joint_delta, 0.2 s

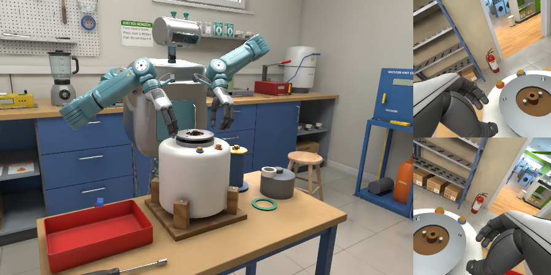R joints 70 46 -40 125 52 -100 73, 515 -195 1021, 5 26 -96, 98 -21 0, 36, tips 15 21 124, 24 72 125, 6 72 125. L joints 134 14 -116 107 75 -58 112, 523 -16 1020, 3 -26 -96, -99 -11 0, 36, tips 15 -22 124, 24 -72 125, 6 -72 125. Torso joints 248. Base. Camera 1374 -579 1243, -83 50 -26, 51 86 3

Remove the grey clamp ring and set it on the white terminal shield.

R482508495507484516499499t500500499i500500500m500499499 L487497493503480503515501t500500500i500500500m500500500 B500500500
